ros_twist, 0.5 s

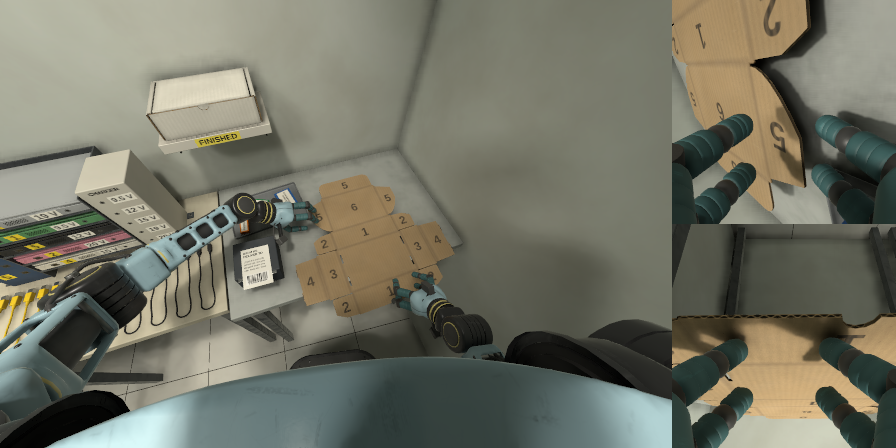R 315 -233 820, 69 15 -71, -21 98 0, 44, tips 18 -30 132, 19 30 131, -19 30 131, -19 -30 131. L 547 29 852, 22 -72 -66, 6 68 -73, 38, tips 18 27 131, 19 -27 131, -19 -27 131, -19 27 131. Base. Head -7 57. Camera 121 -8 1480, 53 -6 -84, -12 -99 0

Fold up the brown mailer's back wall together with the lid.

right_twist: {linear: {x: 0.000, y: 0.001, z: -0.003}, angular: {x: 0.00, y: 0.00, z: 0.00}}
right_gripper: {position: 0.044}
right_thumb: {thumb_x: 0.000, thumb_y: 0.000, thumb_z: 0.000}
right_index: {index_x: 0.000, index_y: 0.000, index_z: 0.000}
right_middle: {middle_x: 0.000, middle_y: 0.000, middle_z: 0.000}
right_ring: {ring_x: 0.000, ring_y: 0.000, ring_z: 0.000}
left_twist: {linear: {x: 0.030, y: -0.040, z: 0.005}, angular: {x: -0.17, y: -0.03, z: 0.20}}
left_gripper: {position: 0.038}
left_thumb: {thumb_x: 0.000, thumb_y: 0.000, thumb_z: 0.000}
left_index: {index_x: 0.000, index_y: 0.000, index_z: 0.000}
left_middle: {middle_x: 0.000, middle_y: 0.000, middle_z: 0.000}
left_ring: {ring_x: 0.000, ring_y: 0.000, ring_z: 0.000}
cmd_vel: {linear: {x: 0.000, y: 0.000}, angular: {z: 0.000}}
head: {pan: 0.00, tilt: 0.00}
